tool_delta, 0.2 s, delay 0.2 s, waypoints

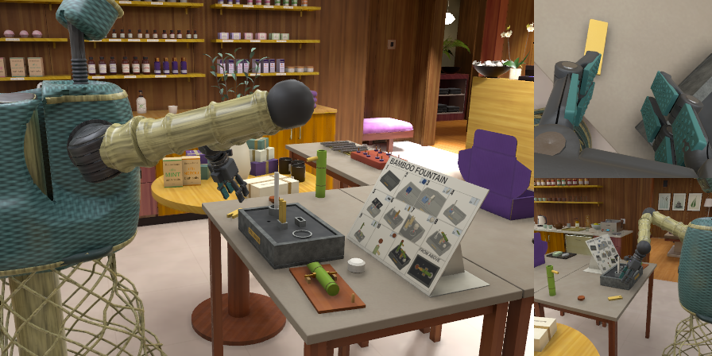R -109 497 1671, 31 86 42, 81 0 -59, 56. Base. Camera 606, 0 26 97, 100 0 0

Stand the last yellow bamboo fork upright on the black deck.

R518458536507527492500 B500500500
